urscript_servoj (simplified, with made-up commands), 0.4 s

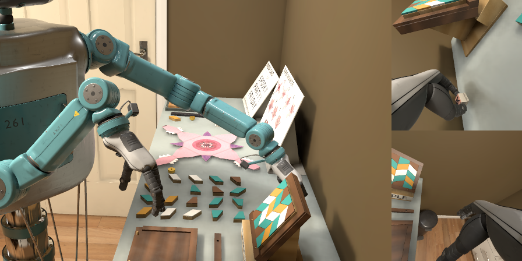R joints 47 -16 -41 98 -10 -112 39, 478 51 257, 0 0 -100, 100 0 0, 96, tips 15 -12 123, 21 106 124, 4 106 125. L joints 29 57 -31 58 62 -27 -39, 524 611 43, 17 47 -86, -94 33 0, 9, tips 15 -30 124, 16 -64 125, 6 -44 67. Torso joints 363. Base. Camera 1112 -444 733, -64 66 -38, 71 70 3
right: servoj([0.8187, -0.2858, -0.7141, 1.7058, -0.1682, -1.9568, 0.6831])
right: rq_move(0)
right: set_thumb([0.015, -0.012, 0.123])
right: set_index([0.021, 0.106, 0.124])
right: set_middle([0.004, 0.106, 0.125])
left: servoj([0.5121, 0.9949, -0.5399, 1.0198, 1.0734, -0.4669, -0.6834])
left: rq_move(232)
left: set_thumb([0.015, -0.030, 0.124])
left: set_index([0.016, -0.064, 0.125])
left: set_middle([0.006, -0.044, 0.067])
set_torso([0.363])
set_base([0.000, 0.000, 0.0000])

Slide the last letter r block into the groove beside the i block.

right: servoj([0.8191, -0.2855, -0.7129, 1.7034, -0.1674, -1.9548, 0.6827])
left: servoj([0.1805, 1.2981, -0.4505, 1.3264, 1.5632, -0.3711, -1.0017])
left: rq_move(255)
left: set_thumb([0.016, -0.044, 0.120])
left: set_index([0.018, -0.051, 0.121])
left: set_middle([0.006, -0.044, 0.063])
set_base([0.000, 0.000, -0.0001])
